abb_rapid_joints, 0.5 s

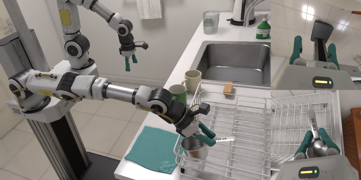R joints 7 77 28 24 -25 33 -10, 791 -176 146, 74 8 -66, 17 -98 8, 16. L joints 9 -2 2 134 0 48 -7, 342 213 152, 0 0 -100, 0 -100 0, 72. Torso joints 721. Camera 864 -692 690, -42 72 -55, 90 41 -15
T_ROB_R: MoveAbsJ [7.1,77.3,28.0,23.5,-24.8,33.5,-9.8], vmax, fine, tool0;
T_ROB_R: g_MoveTo 15.9;
T_ROB_L: MoveAbsJ [9.3,-1.8,2.3,134.1,0.1,47.7,-7.1], vmax, fine, tool0;
T_ROB_L: g_MoveTo 72.0;
Set_torso [720.6];

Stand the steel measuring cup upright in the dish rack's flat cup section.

T_ROB_R: MoveAbsJ [6.9,81.5,27.5,23.0,-24.7,29.8,-10.4], vmax, fine, tool0;
T_ROB_R: g_MoveTo 0.0;
T_ROB_L: MoveAbsJ [9.3,-1.8,2.3,134.0,0.1,47.7,-7.1], vmax, fine, tool0;
